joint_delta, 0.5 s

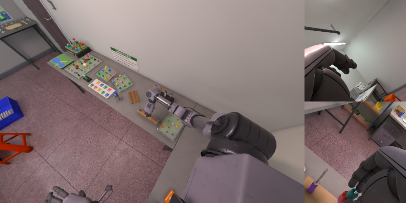R joints 10 24 79 60 -95 -98, 406 -345 144, 1 0 -100, -9 100 0, 20, tips 15 30 124, 22 65 125, 5 64 125, -11 41 65, -27 38 59. L joints -26 8 136 136 31 -134, 443 257 384, 75 26 -61, -59 -17 -79, 96, tips 15 12 123, 26 -105 124, 5 -106 125, -16 -106 122, -40 -102 103. Torso joints 666. Base. Camera 197 -56 983, 28 -42 -87, -83 -55 0

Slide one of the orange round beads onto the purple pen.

R454552601561486560500t500500500i500500500m500500500r500500501l500500500 L499499500500499500500 B500500500
